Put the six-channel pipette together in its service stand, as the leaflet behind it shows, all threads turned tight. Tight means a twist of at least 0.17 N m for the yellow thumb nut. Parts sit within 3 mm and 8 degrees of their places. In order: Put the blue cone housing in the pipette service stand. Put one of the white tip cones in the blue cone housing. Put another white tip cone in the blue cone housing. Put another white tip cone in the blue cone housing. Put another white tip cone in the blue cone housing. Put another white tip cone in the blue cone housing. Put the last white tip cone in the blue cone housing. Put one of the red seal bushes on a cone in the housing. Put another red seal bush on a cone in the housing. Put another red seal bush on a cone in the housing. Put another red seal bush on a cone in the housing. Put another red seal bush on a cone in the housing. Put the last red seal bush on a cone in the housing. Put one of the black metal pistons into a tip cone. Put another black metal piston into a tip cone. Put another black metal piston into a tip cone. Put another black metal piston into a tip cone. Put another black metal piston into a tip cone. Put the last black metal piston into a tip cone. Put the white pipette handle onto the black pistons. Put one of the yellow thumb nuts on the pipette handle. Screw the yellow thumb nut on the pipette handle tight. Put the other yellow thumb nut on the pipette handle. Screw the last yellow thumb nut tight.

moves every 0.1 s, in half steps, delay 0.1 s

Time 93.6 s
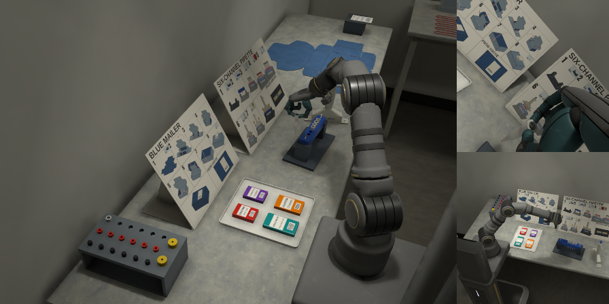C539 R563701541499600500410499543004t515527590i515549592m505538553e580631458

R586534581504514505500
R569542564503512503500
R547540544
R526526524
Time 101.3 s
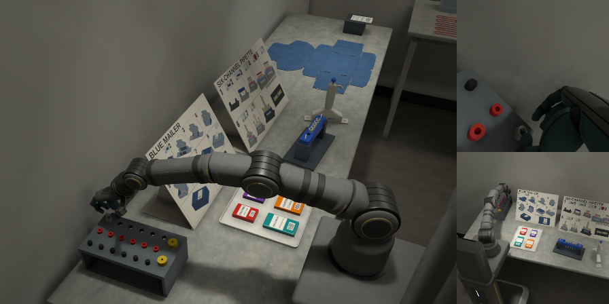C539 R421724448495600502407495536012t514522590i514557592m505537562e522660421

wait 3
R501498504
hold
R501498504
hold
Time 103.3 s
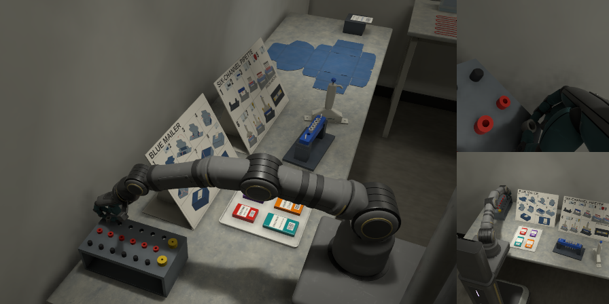C539 R421729448495600502407494536006t514525591i515550592m505537562e522662421

Rt501505497i501495496m500500497
Rt501506497
Rt501506498i501495498m500500497
hold
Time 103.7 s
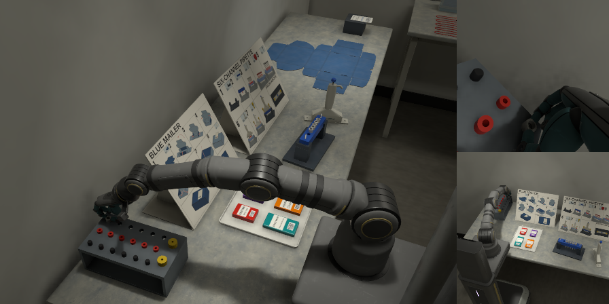C539 R421729448495600502407494536005t515526589i516550591m506537559e522662421

R500484500t501506498i501494498m500500497
R500456500
R500424500t501507498m500500497
R503402501
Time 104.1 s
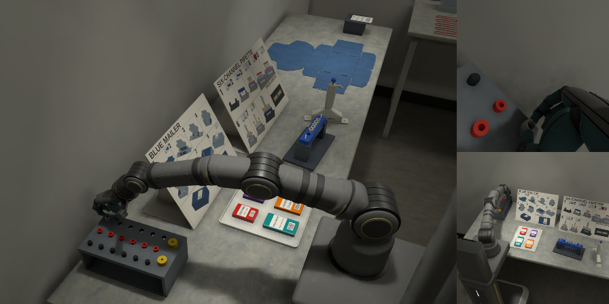C539 R421724448495600502407494536004t515526590i516550591m506537556e523659421

R513390499
R531388497t501507497i501493497m500500498
R557394493499502498500
R586406491
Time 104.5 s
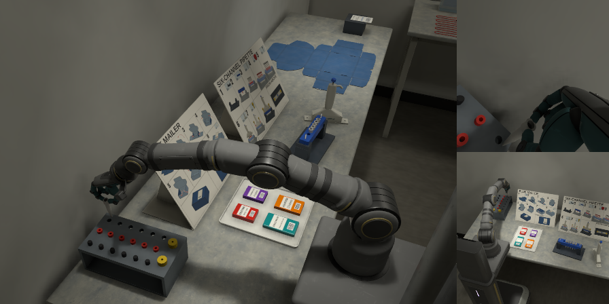C539 R425706448495600502407494536004t515527590i516550592m506537554e527647419

R609424495499502496500
R625442504498502494500
R629460519497504493500
R629476541496504491500
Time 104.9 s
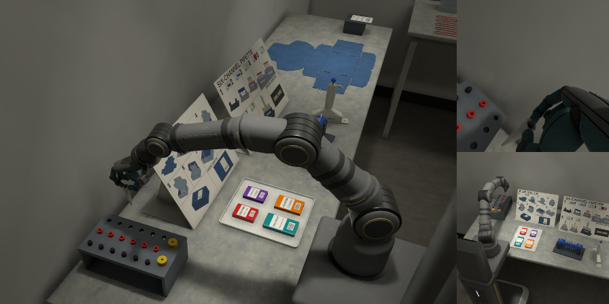C539 R443695448497600501408496538004t515527590i516550592m506537553e542628416

R625488559496504489500
R622496574494502489500
R618500579496502489500
R617502582496504491500
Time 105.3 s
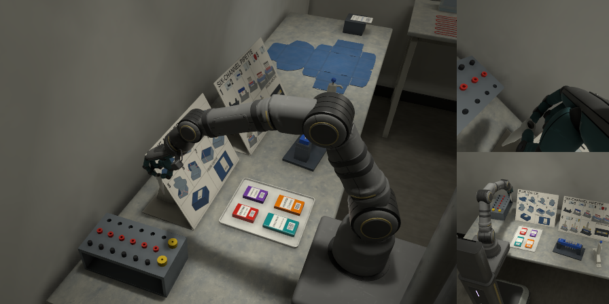C539 R463694458502600499408502539004t515527590i516550592m506537553e554620420

R615502583496504491500
R614502585496504491500
R612502588
R612502588498502494500
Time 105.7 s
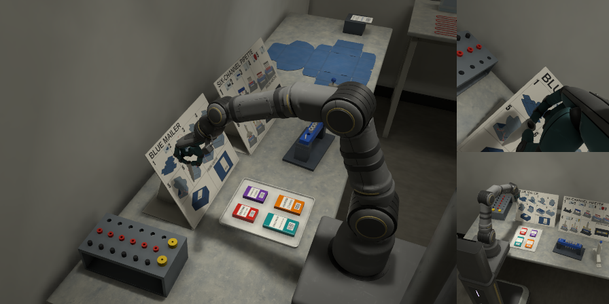C539 R482694472506600497409507541004t515527590i516550592m506537553e563617423

R612504588498504494500
R612506588
R611506589499504496500
R609506589
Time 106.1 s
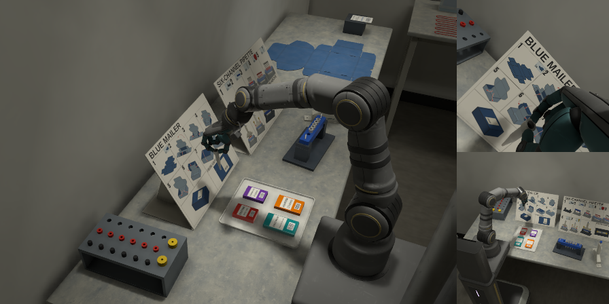C539 R500695486508600496410509543004t515527590i516550592m506537553e569616426

R609506589500504500500
R609508591
R609508591501504502500
R608508592501504504500
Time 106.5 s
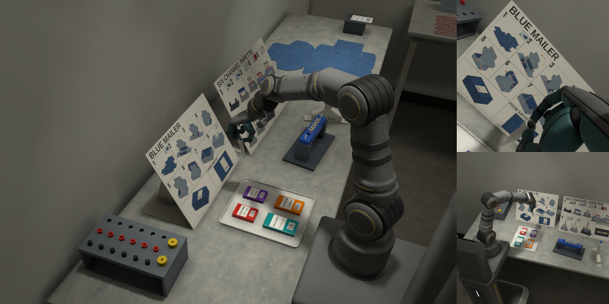C539 R518696501508600496411509544004t515527590i516550592m506537553e571616430

R608508592504504505500
R608510592504504505500
R608512592505502507500
R608512592505502507500
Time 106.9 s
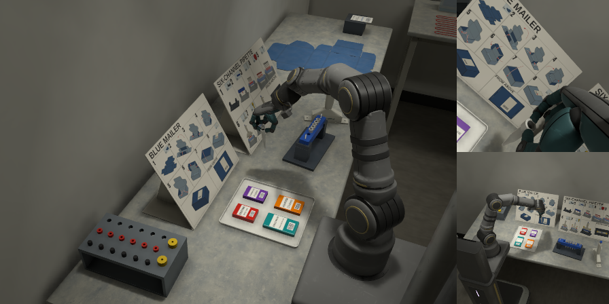C539 R535698516505600497411505546004t515527590i516550592m506537553e573619438

R608512592505504509500
R609512591505504509500e515538567
R609514591505504507500
R609516589505504507500
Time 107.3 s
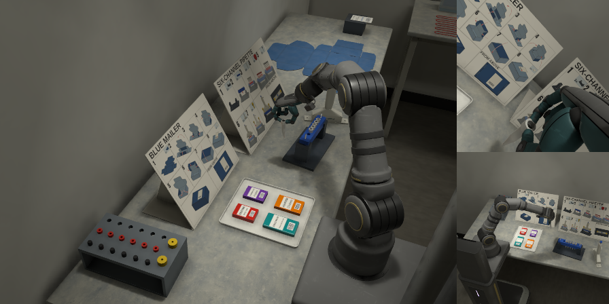C539 R552700531500600500412500548004t515527590i516550592m506537553e575624449

R605518586505504507500
R601522581
R589530571504502505500
R573538556503502503500
